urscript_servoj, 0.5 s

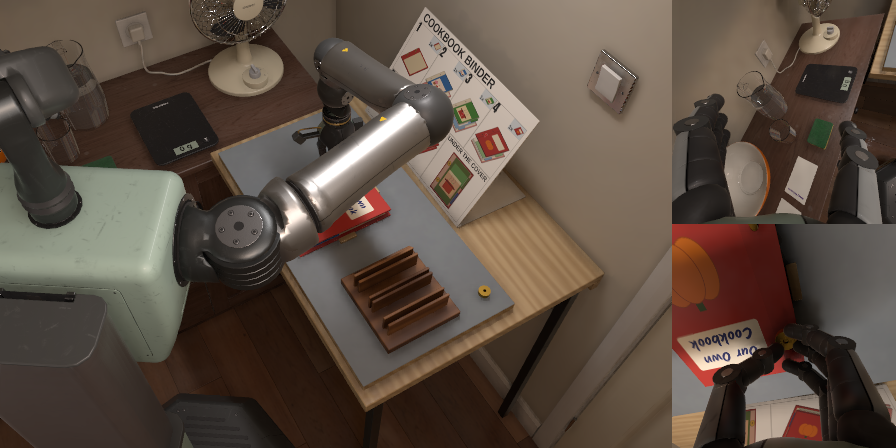R joints 100 51 -114 94 -74 5 110, 540 -339 70, 0 -1 -100, 92 39 0, 9, tips 0 -9 141, 23 9 144, 0 18 147, -23 3 142. L joints 146 -11 133 143 70 -25 -167, 517 290 287, 79 -19 -58, -50 -75 -43, 126, tips 0 76 145, 23 -74 147, 0 -74 147, -23 -74 147. Torso joints 753. Base. Camera -448 -402 1195, 59 4 -81, 6 -100 0
servoj([1.7476, 0.8847, -1.9877, 1.6473, -1.2890, 0.0833, 1.9235]) # right
rq_move(236) # right
set_thumb([0.000, -0.009, 0.141]) # right
set_index([0.023, 0.009, 0.144]) # right
set_middle([0.000, 0.018, 0.147]) # right
set_ring([-0.023, 0.003, 0.142]) # right
servoj([2.5405, -0.1994, 2.3150, 2.4996, 1.2238, -0.4347, -2.9160]) # left
rq_move(0) # left
set_thumb([0.000, 0.076, 0.145]) # left
set_index([0.023, -0.074, 0.147]) # left
set_middle([0.000, -0.074, 0.147]) # left
set_ring([-0.023, -0.074, 0.147]) # left
set_torso([0.753])
set_base([0.000, 0.000, 0.0000])

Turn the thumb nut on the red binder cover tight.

servoj([1.7390, 0.8901, -1.9856, 1.6487, -1.2779, 0.0860, 2.3062]) # right
rq_move(255) # right
set_thumb([0.000, 0.004, 0.136]) # right
set_index([0.023, 0.004, 0.143]) # right
set_middle([0.000, 0.001, 0.141]) # right
set_ring([-0.023, 0.004, 0.143]) # right
servoj([2.5378, -0.2026, 2.3174, 2.4943, 1.2209, -0.4360, -2.9074]) # left
set_base([0.000, 0.000, 0.0003])
